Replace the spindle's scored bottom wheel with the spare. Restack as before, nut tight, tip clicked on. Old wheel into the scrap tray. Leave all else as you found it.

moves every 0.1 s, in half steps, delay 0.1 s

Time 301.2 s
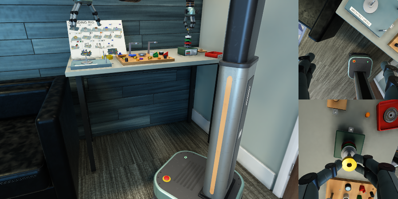C523 R578519641500600500549500413021t500481645i512517646m488520646e626454577 L422506502500600500563500578126t500575645i512426647m488426647e480474455

R503504497m500487495
R501506496
R501506496
R501506496
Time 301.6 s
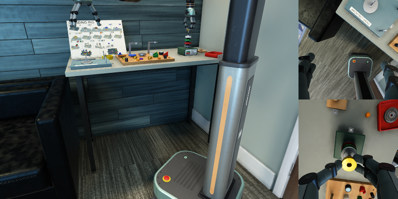C523 R578521641500600500549500413021t500481645i512517646m488519646e625454577 L422506502500600500563500578126t500575645i512426647m488426647e480474455

R501506496
R501506496
R501502498
hold
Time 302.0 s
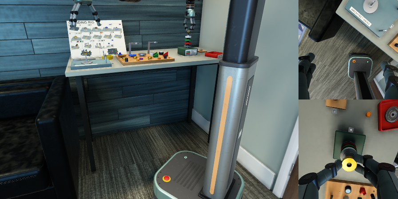C523 R578523641500600500549500413021t500481645i512517646m488519646e624455576 L422506502500600500563500578126t500575645i512426647m488426647e480474455

hold
R501502496
R501506496
R501506496
